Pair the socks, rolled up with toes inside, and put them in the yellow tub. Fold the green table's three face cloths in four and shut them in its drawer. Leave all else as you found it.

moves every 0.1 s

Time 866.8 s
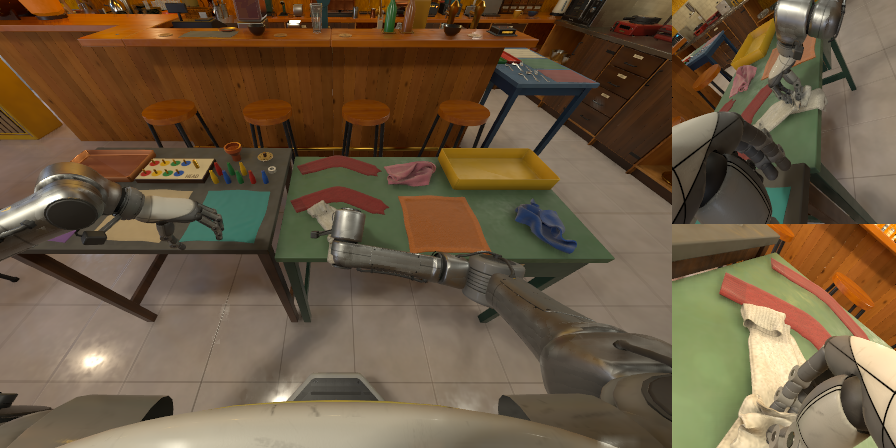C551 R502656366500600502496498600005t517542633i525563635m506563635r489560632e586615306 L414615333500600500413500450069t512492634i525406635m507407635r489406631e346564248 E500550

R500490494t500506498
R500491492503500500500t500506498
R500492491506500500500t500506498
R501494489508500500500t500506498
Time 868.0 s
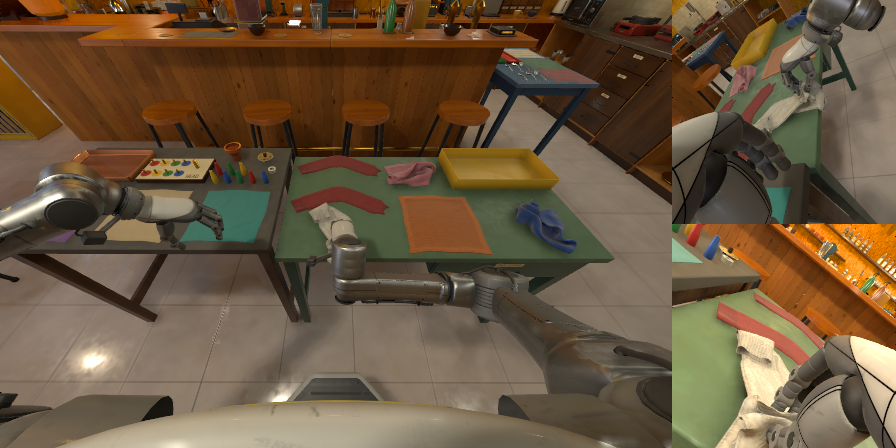C551 R501650355499597525496475597005t517542633i525563635m506563635r489559632e589620300 L414615333500600500413500450069t512492634i525406635m507407635r489406631e346564248 E500550

Rt500506498
R501499499t500506498
Rt500506498
R501499499501500500500t500506498
Rt500506498
R501500497502500500500t500506498
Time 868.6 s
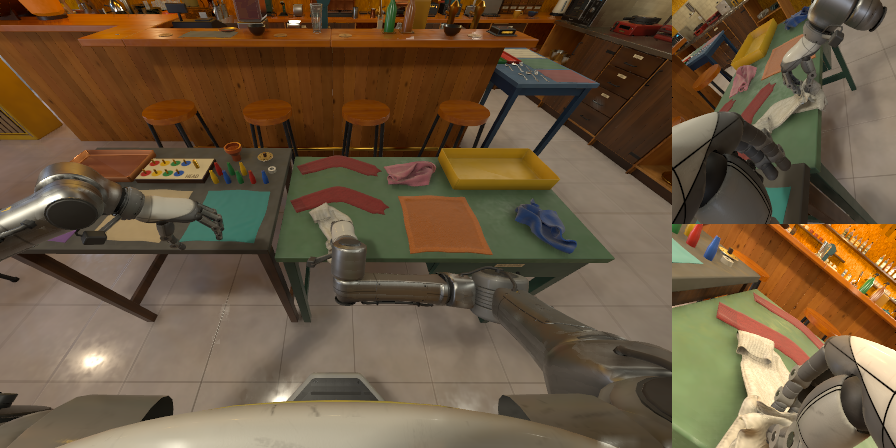C551 R501650355499597526496474597005t517542633i525563635m506563635r489559632e589620299 L414615333500600500413500450069t512492634i525406635m507407635r489406631e346564248 E500550

R501501494504500500500t500506498
R501503491506500500500t500506498
R501505489509500501500t500506498
R501506487512500501500t500506498
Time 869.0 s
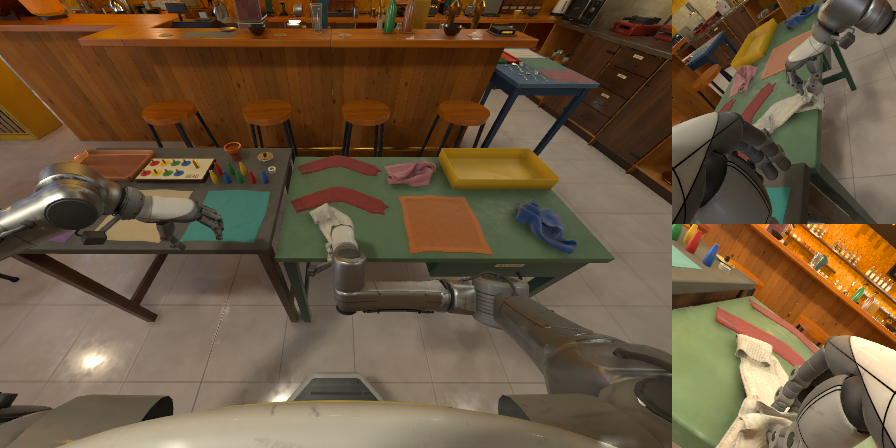C551 R501652353499594534496466594004t517542633i525563635m506563635r489559632e589622296 L414615333500600500413500450069t512492634i525406635m507407635r489406631e346564248 E500550

R501507486514500501500t500506498e503508488
R501505488512500501500t500506498
R501504492509500500500t500506498
R501502495506500500500t500506498
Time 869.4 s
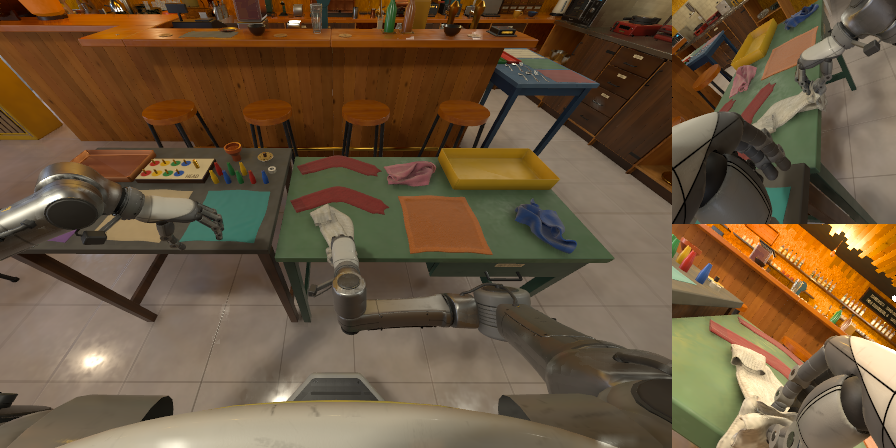C550 R501654349499587549497451587004t517542633i525563635m506563635r489559632e591625292 L414615333500600500413500450069t512492634i525406635m507407635r489406631e346565248 E500550

R500501496504500500500t500506498
R501500497t500504499i500496499r500501499
R501500497501500500500t499500501i500499500m501500500r500503500
R501500498502500501500t498492501i500505500m500505500r500509500
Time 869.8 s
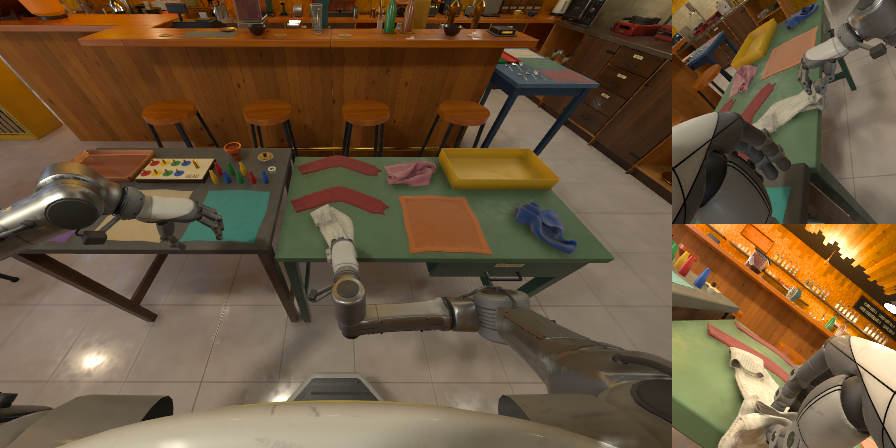C551 R501654348499585552497448585005t517542633i525563635m506563635r489560631e590626291 L414615333500600500413500450069t512492634i525406635m507407635r489406631e346565248 E500550

R501501498t499495501i500502500m500501500r500505500
R501500498501500500500t499492501i500505501m500504501r500506500
R501500498502500500500t499497501i500501501m500501501r500502500
Rt499495500i500504500m500505500r500505500
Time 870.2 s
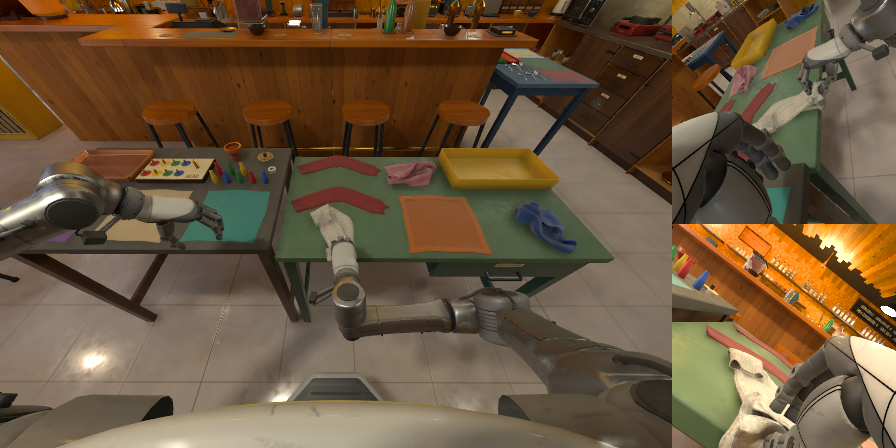C551 R501654348498584554497446584018t516534635i525567636m507567636r489568632e591627290 L414615333500600500413500450069t512492634i525406635m507407635r489406631e346565248 E500550

R501500498502500500500t500501500i500500499m500500499r500500499
R501499498t500498500i500503500m500502500r500502500
R501499498501500500500t500499500i500501500
R501499498502500500500t499496499i500504500m500504500r500504500
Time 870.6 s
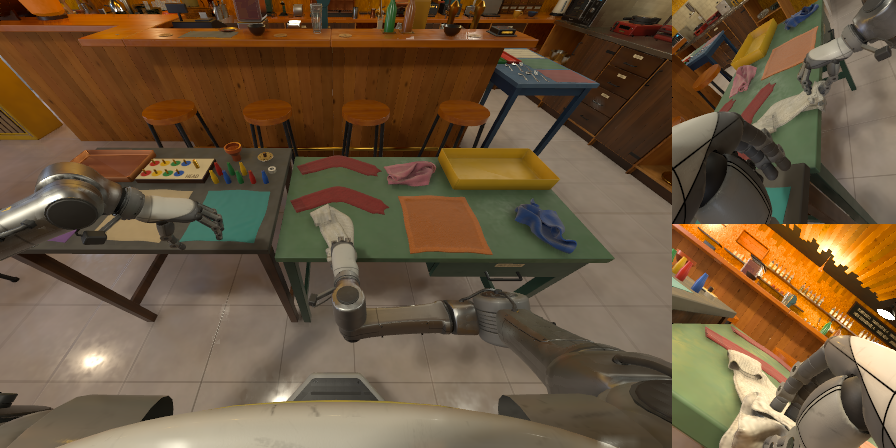C551 R501654347498583556497444583021t515532634i525570636m507569635r489570631e591627290 L414615333500600500413500450069t512492634i525406635m507407635r489406631e346565248 E500550

R501500497t500500499i500500499m499500500r500501500
R501500497502500500500t500497500i500503500m500503500r500503500
R501499497t500498500i500501500m500501500r500501500
R501499495502500501500t499495500i500505500m500505500r500505500
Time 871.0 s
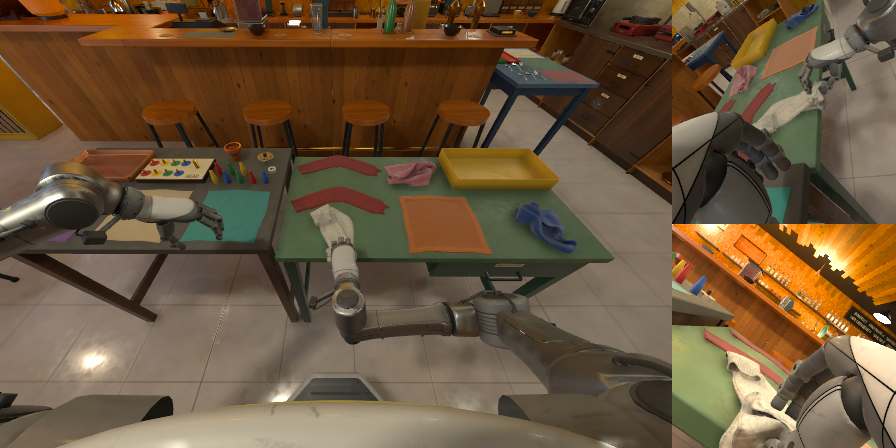C551 R501655347498581558497442581027t515529634i525572635m506572635r489573631e591627289 L414615333500600500413500450069t512492634i525406635m507407635r489406631e346565248 E500550

R501500492503500501500t500499500i500501500m500501500r500501500
R501500490503500500500t499497500i500504500m500504500r500504500e500501499
R501500489503500500500t500499500i500501500m500501500r500501500
R501500488503500500500t499495500i500505500m500505500r500504500
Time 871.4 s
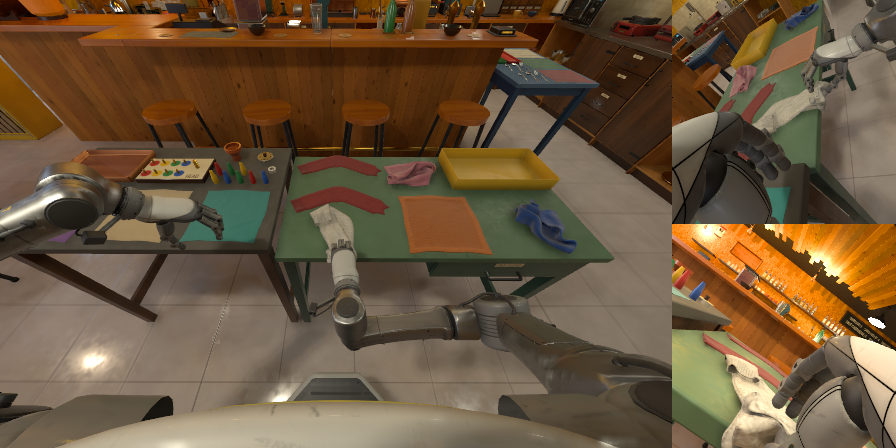C550 R501654343498579561497439579033t515526634i525576635m506576635r489576631e591628288 L414615333500600500413500450069t512492634i525406635m507407635r489406631e346564248 E500550

R501500487t500499500i500501500m500501500r500501500
R500499487502500500500t499496500i500504500m500504500r500504500
R501499489502500500500t500499500i500501500m500501500r500501500
R501500491502500500500t499496500i500504500m500504500r500504500
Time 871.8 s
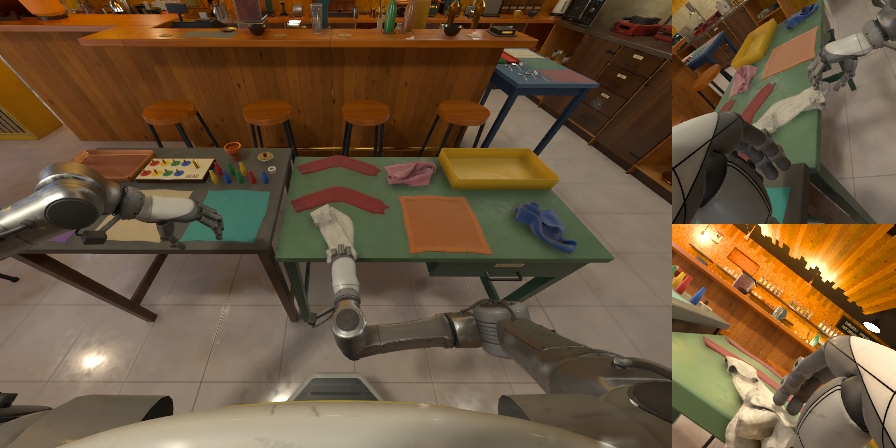C550 R501654339498577564497436577040t514523634i525579635m506579635r489580631e591630285 L414615333500600500413500450069t512492634i525406635m507407635r489406631e346564248 E500550

R501500493t499493500i500506500m500506500r500506500
R501500495501500500500t498490500i500509500m500509500r500510500
Rt498489500i500511500m500511500r500511500
Rt499492500i500509500r500509500
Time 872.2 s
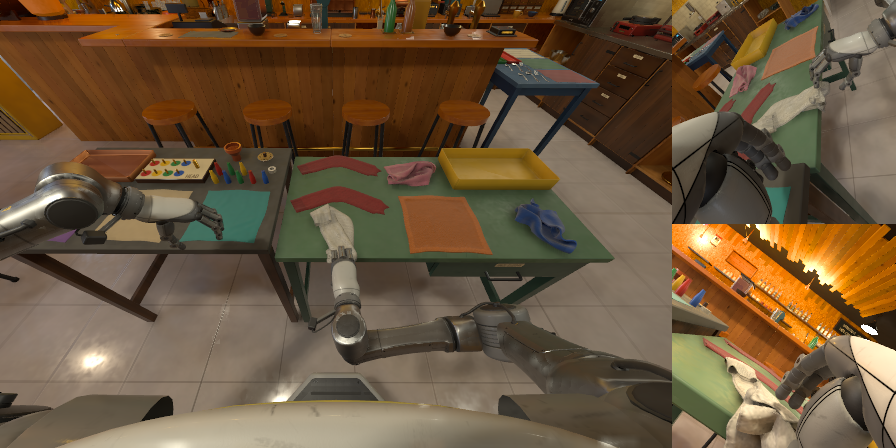C550 R501655337498576565497435576059t512513634i525588635m506589635r488590631e591630284 L414615333500600500413500450069t512492634i525406635m507407635r489406631e346565248 E500550

Rt499495500m500505500
hold
Rt500501500i500499500m500499500r500499500
R501499498502500501500t500501500m500499500
R502499496504500501500t500502500i500497500m500498500r500498500
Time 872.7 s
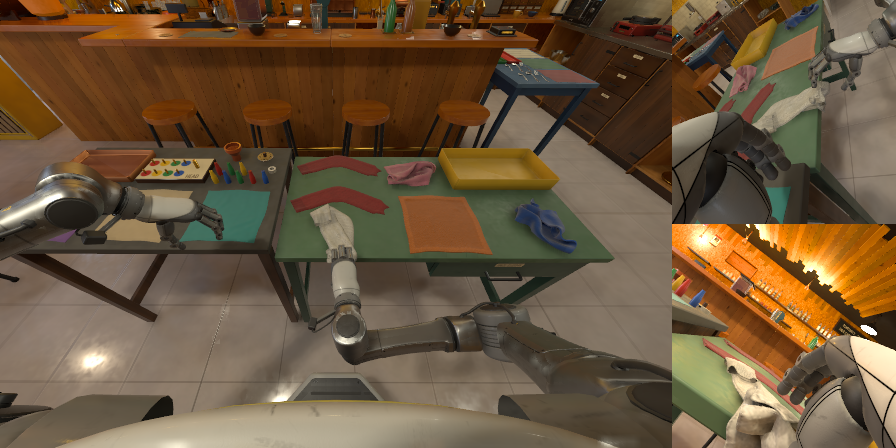C550 R501654337498576565497435576067t512509634i525593635m506592635r488594631e591630284 L414615333500600500413500450069t512492634i525406635m507407635r489406631e346565248 E500550

R503499494506500500500t500504500i500497500r500498500
R503498494508500500500t500501500i500499500r501500500e500499501
R503498494510500501500t500503500i500497500m500497500r500497500
R503499494511500501500t500503500m500499500r500494500
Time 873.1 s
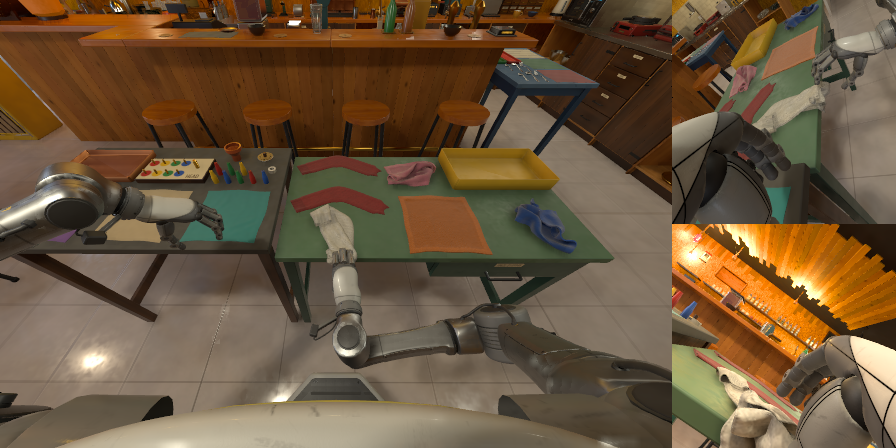C550 R502654335497568573498427568063t512512634i525590635m506591635r489592631e591631283 L414615333500600500413500450069t512492634i525406635m507407635r489406631e346565248 E500550

R503499494511500500500t500499500i500499500r500498500
R503499495511500500500t500502500i500497500m500497500r500499500
R503499496511500501500t501504500i500495500m500495500r500497500
R503499497511500501500m500495500r500495500
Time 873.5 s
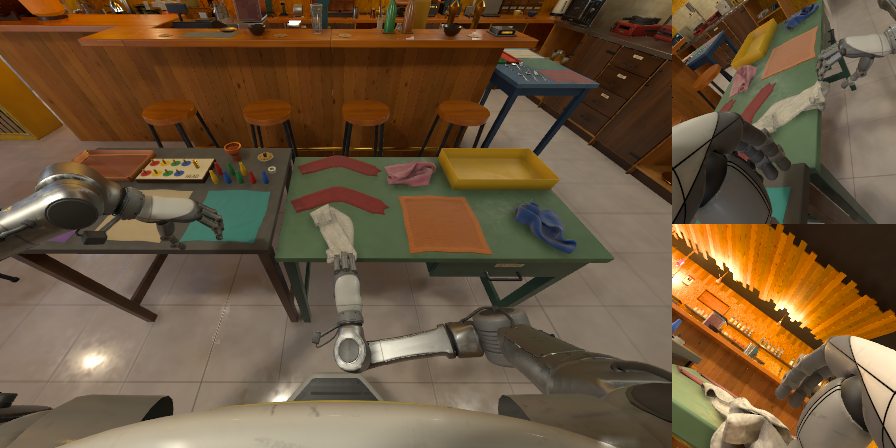C550 R503653334497555583498417555056t513514634i525586635m506587635r489588631e591632282 L414615333500600500413500450069t512492634i525406635m507407635r489406631e346565248 E500550

R502499497511500500500t501504500i500495500m500495500r500495500
R502500497511500500500t501504500i500495500m500495500r500495500e495500504
R501500498511499501500t501504500m500495500r500495500
R501499500511500501500t501504500i500496500m500495500r500495500e496503498
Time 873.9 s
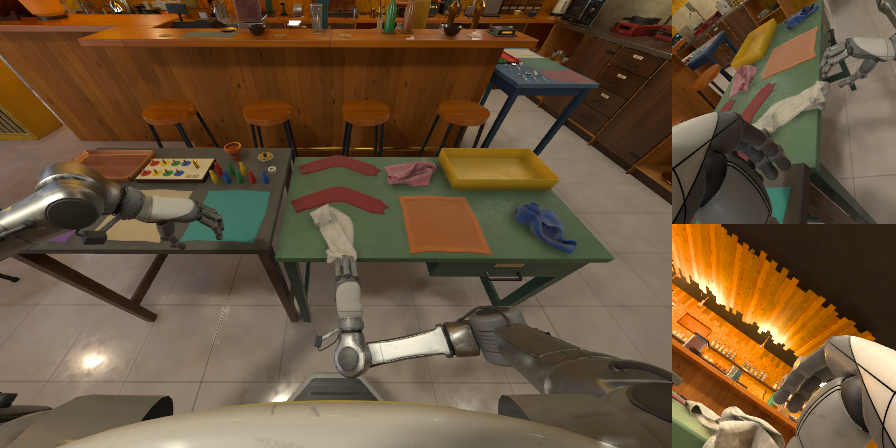C550 R503653333496542591499409541045t513520634i525580635m506581635r489581632e589632283 L414615333500600500413500450069t512492634i525406635m507407635r489406631e346565248 E500550

R501499501510500500500t501504500i500496500m500495500r500496500
R502499504509500500500t501504500r500497500
R502499510508500501500t500501500i500499500m500499500
R501499514507500501500t500505499i500497499m500498499
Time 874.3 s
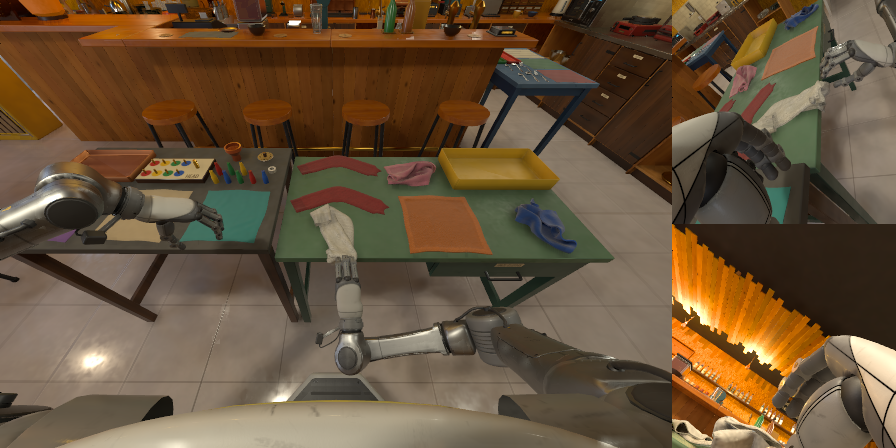C550 R504652336496529596499404529036t514524634i525576635m506576635r489577632e587632283 L414615333500600500413500450069t512492634i525406635m507407635r489406631e346565248 E500550

R500499514t500501500i500500501m501500500
R500499513t500502500i500499500m500499500
R501499512t500499500i500502500m500501500r500501500
R501498511i500501500r499500500
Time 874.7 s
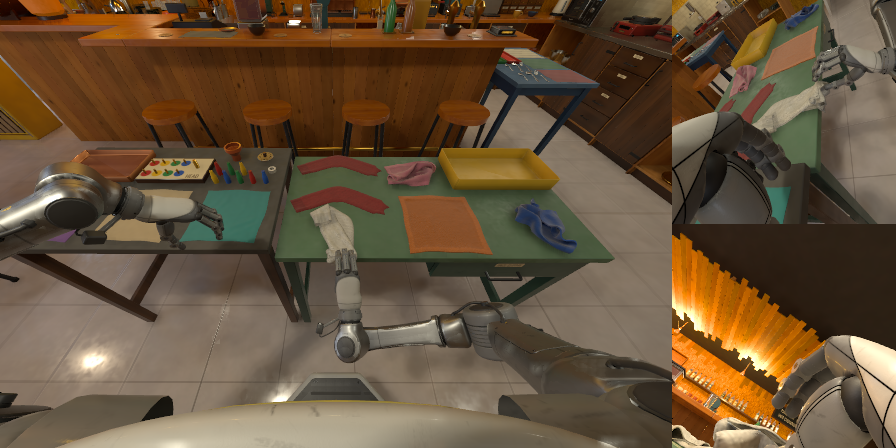C551 R504652342496526597499403526034t514526634i525575635m506576635r489577632e586631285 L414615333500600500413500450069t512492634i525406635m507407635r489406631e346564248 E500550

R501499510r499500500
R501499509r500499500
R501499506r501500500
R501499504
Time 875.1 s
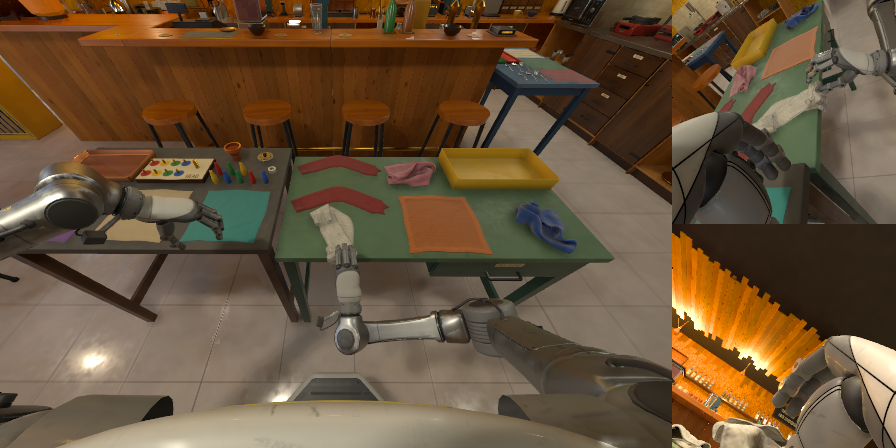C551 R504651346496526597499403526035t514525634i525577636m506576635r489577632e586631286 L414615333500600500413500450069t512492634i525406635m507407635r489406631e346564248 E500550

Rt500500501
hold
hold
hold
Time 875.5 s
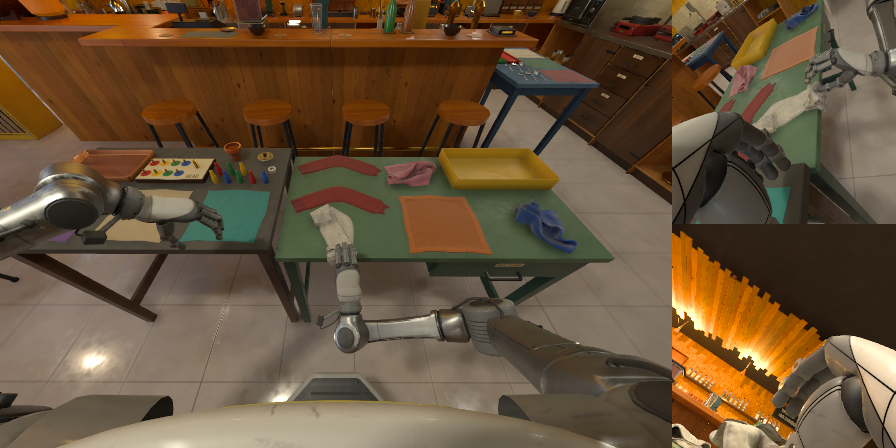C551 R504651346496526597499403526035t514525634i525577636m506576635r489577631e586630287 L414615333500600500413500450069t512492634i525406635m507407635r489406631e346564248 E500550

hold
hold
hold
R501500499t500502500i500499500r500499500
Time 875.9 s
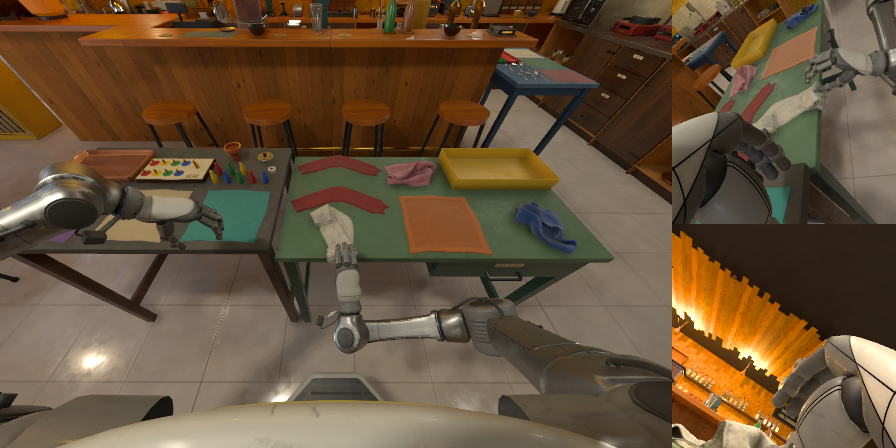C551 R504652346496526597499403526035t514525635i525577636m506576635r489577631e586630287 L414615333500600500413500450069t512492634i525406635m507407635r489406631e346564248 E500550

R501501499t501504500i500495500m500496501r500496500
R501502498t501504500r500495500
Rt501505500i500495500m500495500r500495500
R501501499t500502499i500499499m500499499r500495500
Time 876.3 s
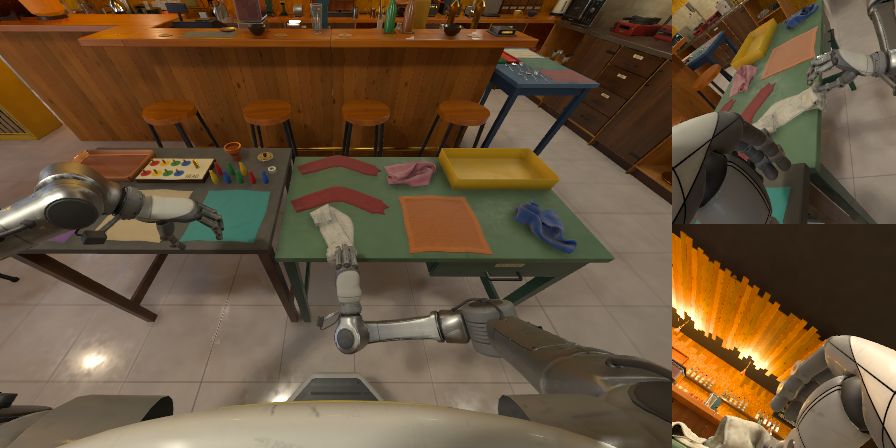C551 R504652346496526597499403526025t515530634i525571636m506572636r489571632e586631286 L414615333500600500413500450069t512492634i525406635m507407635r489406631e346564248 E500550

R502502499t501506498i500496499m500498499r500494500
Rt500502500i500497500m500497500r500498500
R502502498t500502501m500496501r500497500
Rt500501501i500497500m500496500
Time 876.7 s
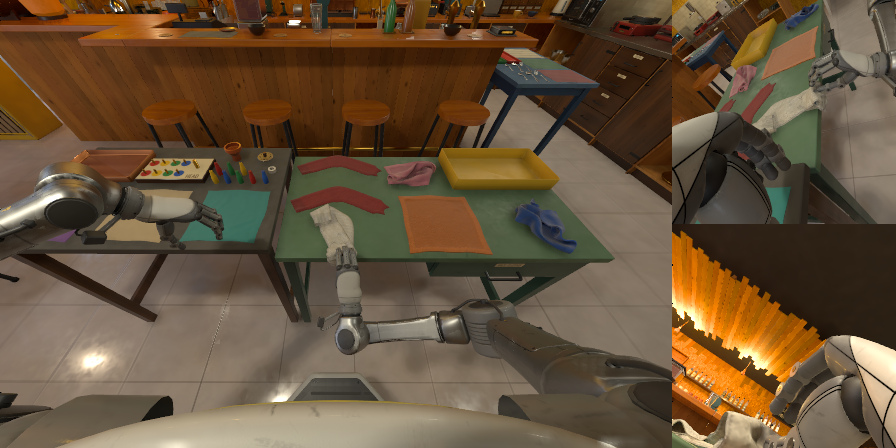C551 R504653346496526597499403526019t516533634i525568635m506569636r489567632e586631286 L414615333500600500413500450069t512492634i525406635m507407635r489406631e346564248 E500550

R501502499t501504500i500496500m500495500r500496500
R501502499t501505500i500496500m500494500r500496500
Ri500496500m500495500r500496500
R501501498t501504500i500496500m500495500r500497500
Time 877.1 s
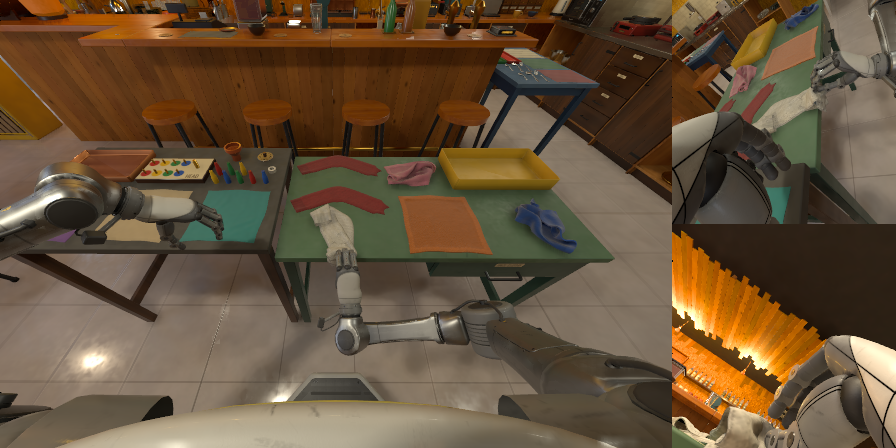C551 R504654346496526597499403526008t517538634i525563635m506562635r489562632e586631285 L414615333500600500413500450069t512492634i525406635m507407635r489406631e346564248 E500550

R502501498t500502500i500499500m500499500r499496500
Rt501507498i499497499m500498499r499495500
R501500499t500502500i500498500m500497500r500497500
Rt500503500i500496500m500495500r500495500
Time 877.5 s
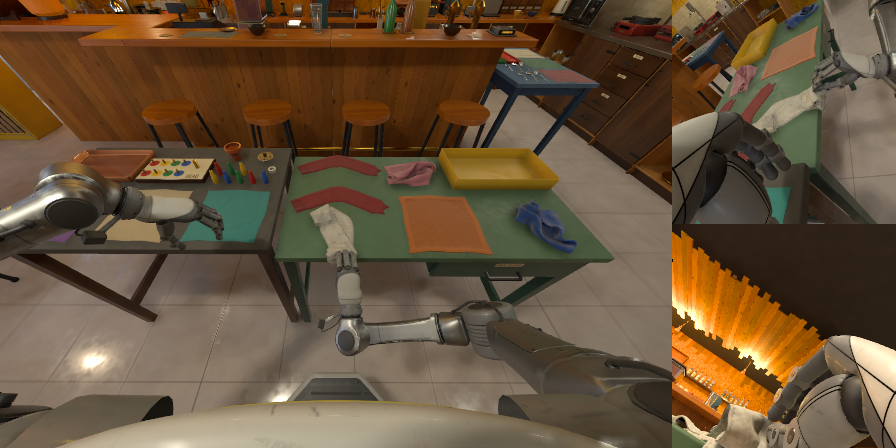C550 R504655345496526597499403526000t517543634i525560635m506559635r489557632e586631285 L414615333500600500413500450069t512492634i525406635m507407635r489406631e346564248 E500550

Rt500501501r500494500
Rt500503501i500496501m500495500
Rt501503500i500496500m500495500
Rt501505500i500494499m500495500
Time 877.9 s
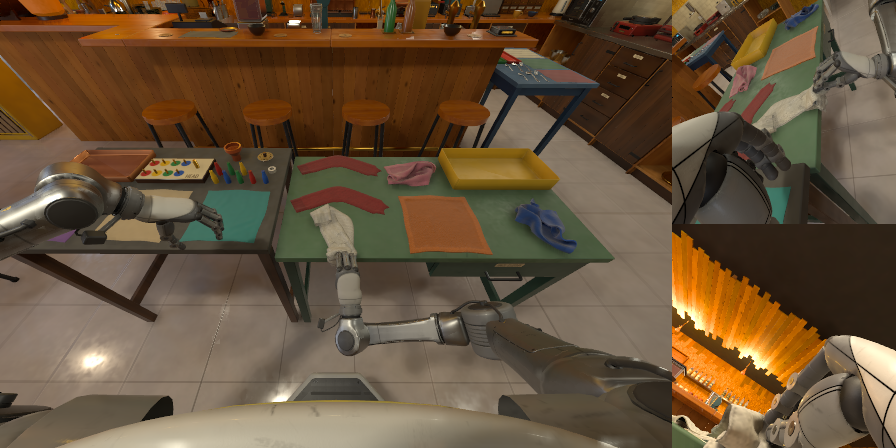C551 R504655345496526597499403526000t517544635i525556636m507554636r488552632e586632285 L414615333500600500413500450069t512492634i525406635m507407635r489406631e346564248 E500550

Rt501504499m500499499
Rt501510497i499493498m500497498
Rt502516494i497490496m500495497
Rt502517494i497490496
Rt502516494
Rt502516494
Rt502516494
Rt502516494
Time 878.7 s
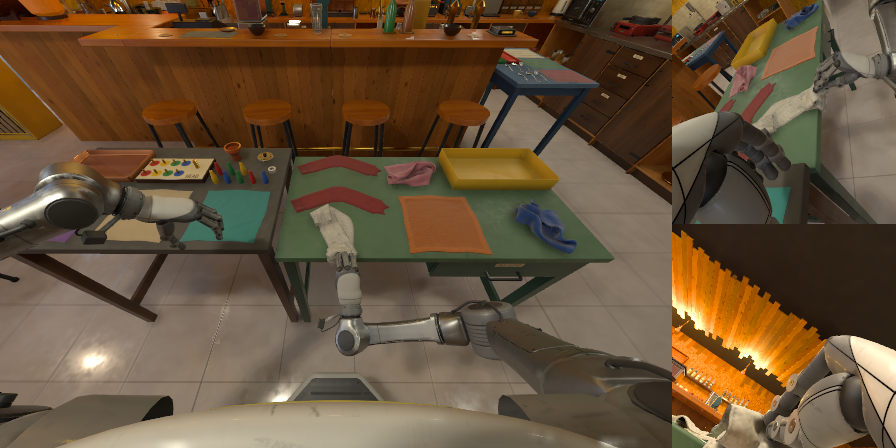C551 R504655345496526597499403526000t518547634i525555636m507553635r488552632e586632285 L414615333500600500413500450069t512492634i525406635m507407635r489406631e346564248 E500550

Rt502516494
Rt502516494
Rt502516494
Rt502515494
Rt502515494
Rt502515494
R501499497t501510496i498493497m499498498r500502500
R501500494t500504498i499497498m499500499r500503500
R501500491t499496500i500503500m500506500r500507500
R501500489t500499500i499501500m500503500r500503500e500501499
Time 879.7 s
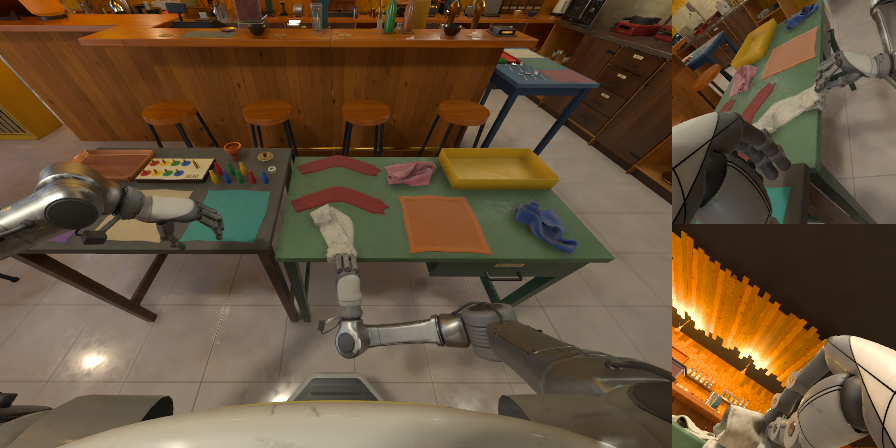C551 R504655343496526597499403526000t518545634i526556636m507554635r488555632e586632284 L414615333500600500413500450069t512492634i525406635m507407635r489406631e346564248 E500550

R501500487t499496500i500503500m500505500r500505500
R501501486t500498500m500502500r500502500
R501502486t499495500i500505500m500505500r500505500
R500501487t500498500i500502500m500502500r500502500
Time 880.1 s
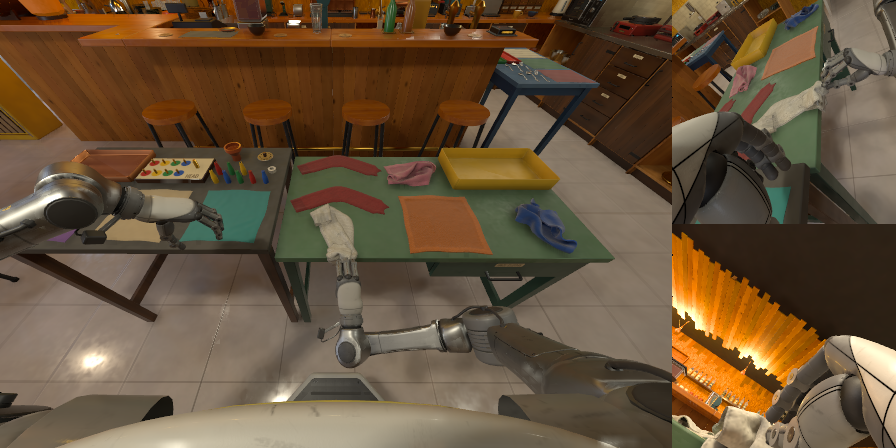C551 R504656338496526597499403526002t517542634i525559636m507559635r488560632e586633282 L414615333500600500413500450069t512492634i525406635m507407635r489406631e346564248 E500550

R500501488t499496500i500504500m500504500r500504500
R500502490t500499500i500501500m500502500r500502500e499505490
R501503491501500499500t499496500i500505500m500505500r500505500
R501503491t500499500i500502500m500501500r500501500
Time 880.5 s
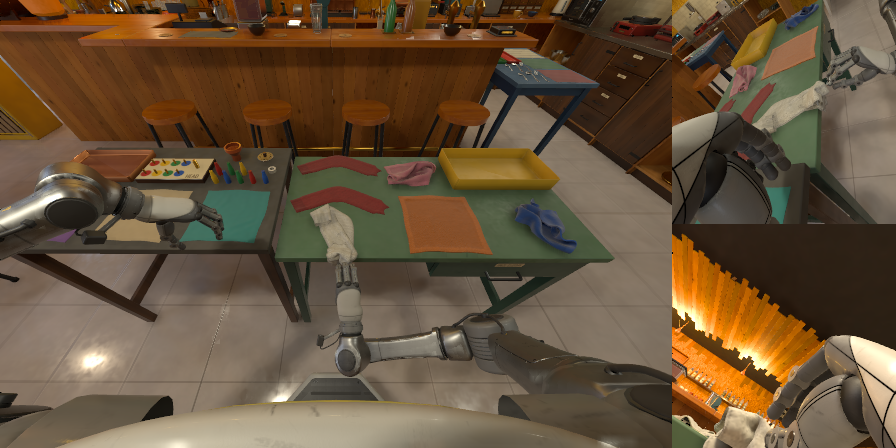C550 R504657334496525597499403525009t517538634i525563636m507563635r488564632e586635279 L414615333500600500413500450069t512492634i525406635m507407635r489406631e346565248 E500550

R501503491501500500500t499496500i500504500m500504500r500504500
R500504491t500498500i500501500m500501500r500501500e498506490
R500504491501500500500t499495500i500504500m500504500r500505500e498506489
R501504492t500499500i500501500m500501500r500501500
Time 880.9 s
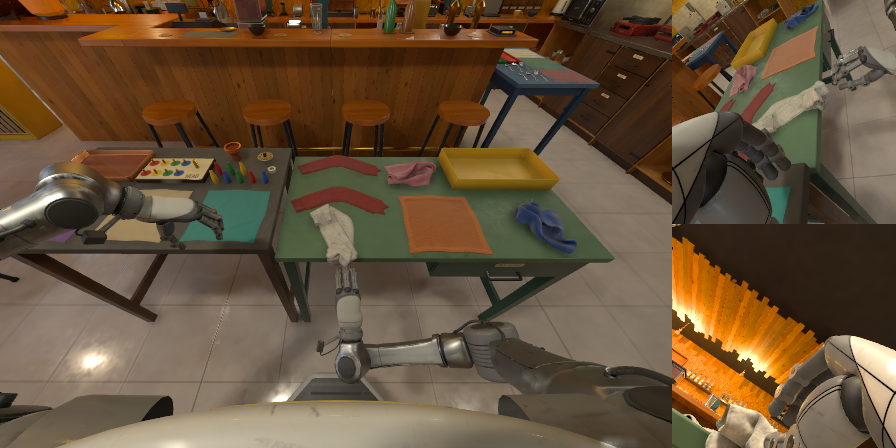C550 R504658331496524597499403524016t516535634i525566636m507566635r488567632e586636275 L414615333500600500413500450069t512492634i525406635m507407635r489406631e346564248 E500550

R501504493501500500500t499496500i500504500m500504500r500504500
R501505493t500499500i500501500m500501500r500501500e497505491
R500505493501500501500t499496500i500505500m500504500r500504500e497505490
R500506493t500499500i500501500m500501500r500501500
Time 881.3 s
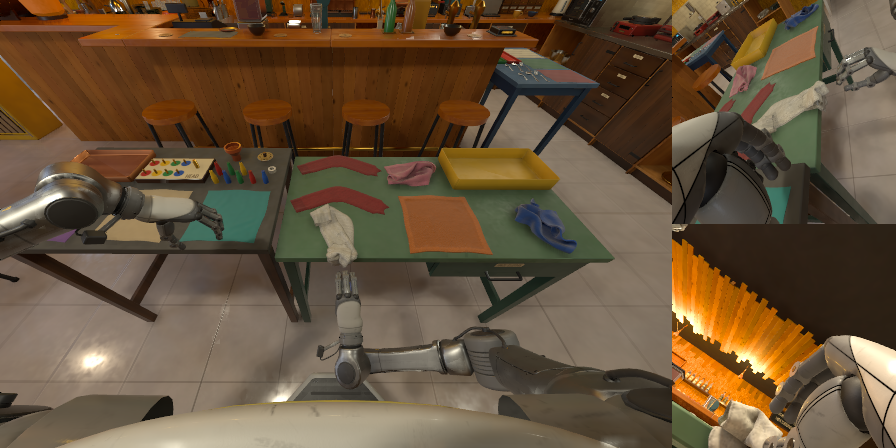C550 R504661328496523597499403523022t515532634i525570636m507570635r488570632e585638272 L414615333500600500413500450069t512492634i525406635m507407635r489406631e346565248 E500550

R501506494501500500500t499496500i500504500m500504500r500504500
R501506495t500499500i500501500m500501500r500501500
R501506496501500500500t499496500i500504500m500504500r500504500
R500507496t500499500i500501500m500501500r500501500
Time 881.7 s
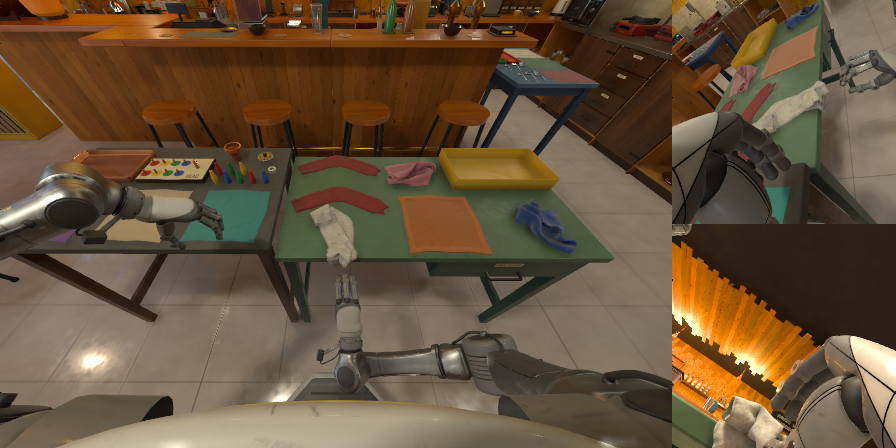C550 R504663326496522597499402522028t515529634i525573636m507573635r488574632e584639270 L414615333500600500413500450069t512492634i525406635m507407635r489406631e346565249 E500550

R500507497501500500500t499496500i500504500m500504500r500504500
R501505498t500499500i500501500m500501500r500501500
R501503499t499496500i500504500m500504500r500504500
R501503499t499493500i500506500m500506500r500506500e498502494
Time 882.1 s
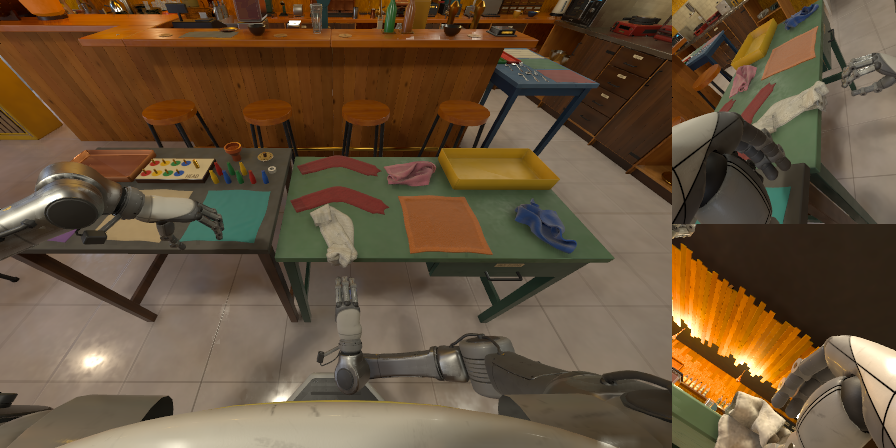C550 R504666326496521598499402521034t514526634i525576636m507576635r488577632e582640270 L414615333500600500413500450069t512492634i525406635m507407635r489406631e346565249 E500550

Rt498490500i500509500m500509500r500509500e499502494
Rt498489500i500510500m500511501r500510500
Rt498489500i500511500m500511501r500511500
Rt499492500i500509500m500509500r501509500
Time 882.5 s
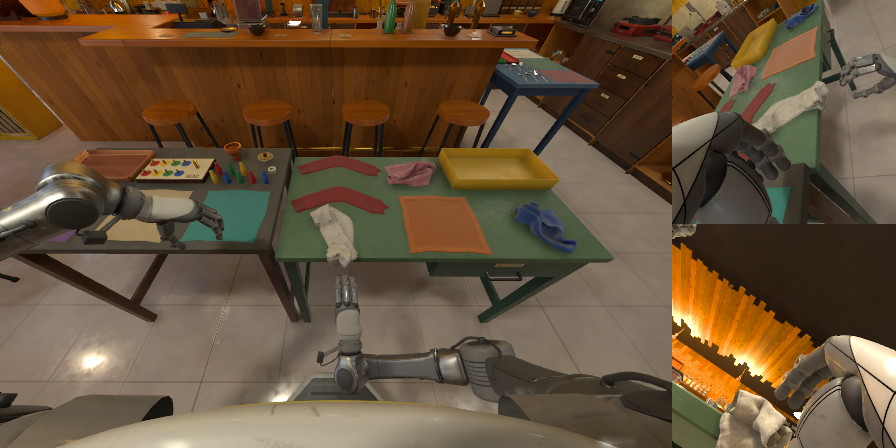C550 R504666326496521598499402521059t512513634i525588636m507589636r488589632e582640268 L414615333500600500413500450069t512492634i525406635m507407635r489406631e346565249 E500550

hold
hold
R500496499498500500500t500498500
R500492499496500500500t500498500i499502500m500502500r500502500
